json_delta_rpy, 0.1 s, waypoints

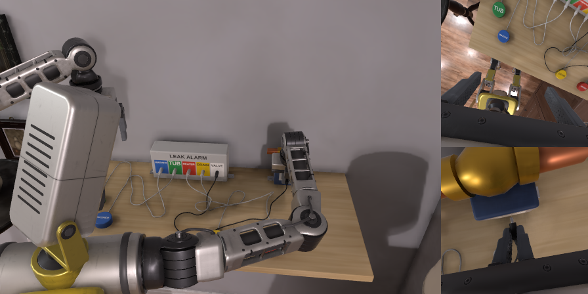R 477 -568 933, 33 -7 -94, -21 -98 0, 10. L 340 -33 1232, 0 0 -100, 0 -100 0, 110. Base. Camera -438 -265 1698, 83 -7 -56, -10 -99 -2

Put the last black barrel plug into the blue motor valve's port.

{"right": {"position": {"x": 18.1, "y": -4.0, "z": 0.1}, "rotation": {"roll": 0.2, "pitch": -0.1, "yaw": 0.4}, "grip": 0.00}, "left": {"position": {"x": -0.2, "y": 0.1, "z": 0.1}}}
